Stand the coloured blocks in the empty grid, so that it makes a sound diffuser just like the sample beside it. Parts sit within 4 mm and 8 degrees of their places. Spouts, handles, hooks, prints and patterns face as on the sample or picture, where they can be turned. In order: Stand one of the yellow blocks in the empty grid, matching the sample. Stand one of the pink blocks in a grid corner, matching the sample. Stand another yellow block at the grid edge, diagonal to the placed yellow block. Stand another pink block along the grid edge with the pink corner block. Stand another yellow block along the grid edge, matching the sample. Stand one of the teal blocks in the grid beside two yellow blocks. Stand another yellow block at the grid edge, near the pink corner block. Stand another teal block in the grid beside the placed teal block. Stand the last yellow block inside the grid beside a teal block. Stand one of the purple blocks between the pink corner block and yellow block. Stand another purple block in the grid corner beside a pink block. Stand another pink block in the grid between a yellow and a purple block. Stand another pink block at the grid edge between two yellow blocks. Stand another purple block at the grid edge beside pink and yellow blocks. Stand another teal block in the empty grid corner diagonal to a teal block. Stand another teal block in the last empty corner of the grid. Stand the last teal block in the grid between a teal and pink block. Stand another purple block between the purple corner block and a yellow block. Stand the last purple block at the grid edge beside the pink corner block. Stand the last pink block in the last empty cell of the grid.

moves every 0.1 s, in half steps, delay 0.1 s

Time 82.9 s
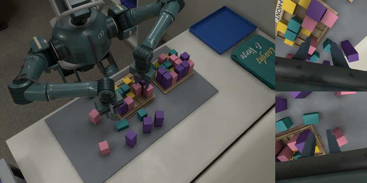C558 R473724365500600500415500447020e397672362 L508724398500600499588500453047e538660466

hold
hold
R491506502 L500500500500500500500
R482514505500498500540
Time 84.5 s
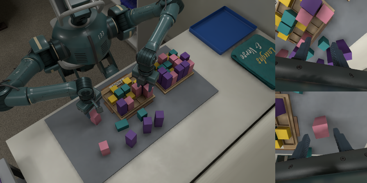C558 R448741373500600500442500419057e374681357 L508724396500600499589500455047e538660466

R500518500
R501536498
R500548500500502500500
R500542500
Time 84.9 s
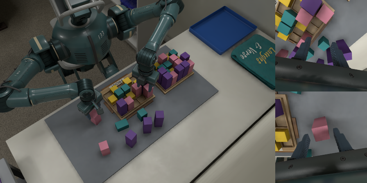C558 R448745373499600500441499419057e375683357 L508724396500600499589500455047e538660466

R500530500
R500516500
hold
hold
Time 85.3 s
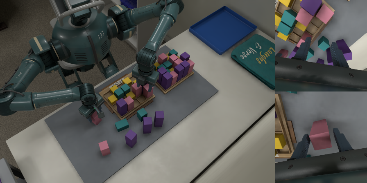C558 R448752373499600500440499420057e376686356 L508724396500600499589500455047e538660466

hold
R500498500500500500460
R500500500500500500460
R500500500500500500460
R500500500500500500460
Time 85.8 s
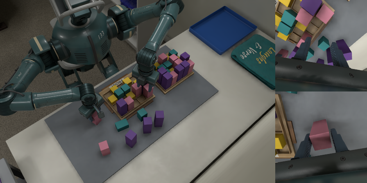C558 R448752373499600500440499420041e376686356 L508724396500600499589500455047e538660466

R500500500500500500462
hold
R500492500 L502500499
R500478500 L504502493
R503456503500502500500e500474508 L508506486500498500500
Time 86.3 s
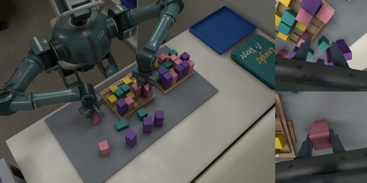C558 R448752373499600500440499420037e376686356 L509724396500600499589500455047e538661465

R506430508500506500500e502462513 L514508479500494500500
R513412520500508500500e510456515 L521510471500488500500
R521410537500510500500e527454516 L525512464500480500500
R533422553500510500500e543452519 L527514458500476500500
